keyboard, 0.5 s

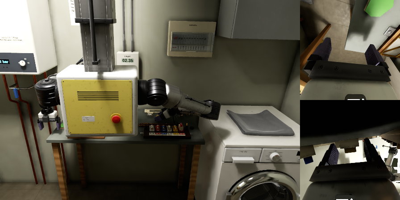R 79 672 1349, -77 57 30, -37 0 -93, 70. L -612 643 1120, 0 100 0, 100 0 6, 94. Base. Camera 698, 1 37 93, 100 -2 0

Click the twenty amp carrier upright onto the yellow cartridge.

R> a3 r20 w1 k7 l17
